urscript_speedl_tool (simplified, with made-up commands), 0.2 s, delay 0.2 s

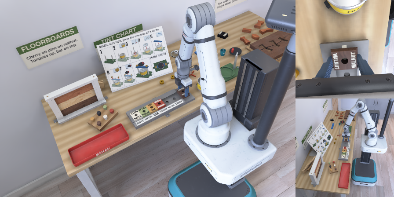R 95 1079 1032, -1 100 0, 49 0 -87, 57. Base. Camera 1119, -8 73 68, 99 10 0

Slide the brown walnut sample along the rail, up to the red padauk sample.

speedl(in_tool([-0.048, 0.002, 0.001, 0.00, 0.00, 0.00]), a=5)
rq_move(146)
set_base([0.000, 0.000, 0.00])
